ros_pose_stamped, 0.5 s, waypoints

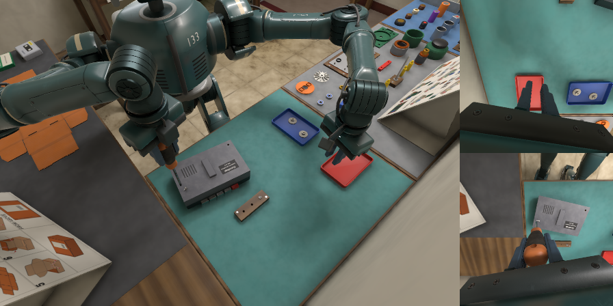R 415 -103 235, -2 -2 -100, -49 87 -1, 32. L 513 285 111, -1 0 -100, -100 -7 1, 18. Base. Camera 756 -77 676, -53 18 -83, 39 92 -5
right_pose: {position: {x: 0.4145, y: -0.1034, z: 0.2353}, orientation: {x: 0.254, y: -0.967, z: 0.006, w: 0.013}}
right_gripper: {position: 0.0316}
left_pose: {position: {x: 0.5128, y: 0.2846, z: 0.1111}, orientation: {x: 0.732, y: -0.681, z: -0.006, w: 0.003}}
left_gripper: {position: 0.0179}
base: {forward: 0.0000, left: 0.0000, turn_left: 0.000}

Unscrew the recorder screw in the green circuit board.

right_pose: {position: {x: 0.3595, y: -0.1878, z: 0.2493}, orientation: {x: 0.141, y: -0.990, z: 0.006, w: 0.013}}
right_gripper: {position: 0.0005}
left_pose: {position: {x: 0.5127, y: 0.2843, z: 0.1116}, orientation: {x: 0.732, y: -0.681, z: -0.006, w: 0.003}}
base: {forward: -0.0002, left: 0.0000, turn_left: 0.000}
